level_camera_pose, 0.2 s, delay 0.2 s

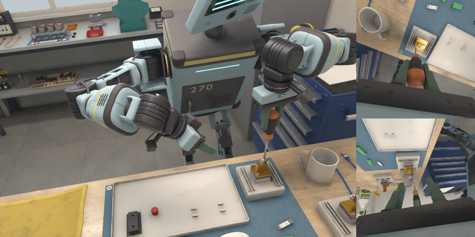R 40 513 544, 60 75 28, -42 0 91, 50. L 226 497 598, 0 100 0, -94 0 -33, 29. Base. Camera 740, -4 61 79, 100 7 0
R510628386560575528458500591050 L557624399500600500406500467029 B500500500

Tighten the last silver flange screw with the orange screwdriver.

R510629386 L556624399500600501470501405001
